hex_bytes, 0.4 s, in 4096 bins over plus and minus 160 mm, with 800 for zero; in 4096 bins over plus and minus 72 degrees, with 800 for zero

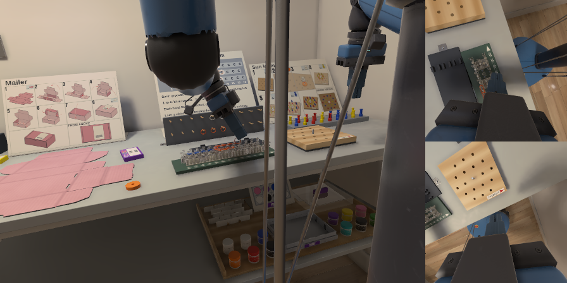R 374 87 649, 0 99 14, 100 0 -2, 2. L 64 173 638, 47 88 -11, -22 0 -98, 1. Base. Camera 250, -2 28 96, 100 8 0

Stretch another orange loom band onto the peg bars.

800800800800800800F047FB7EE7D28557966F8F33800800800
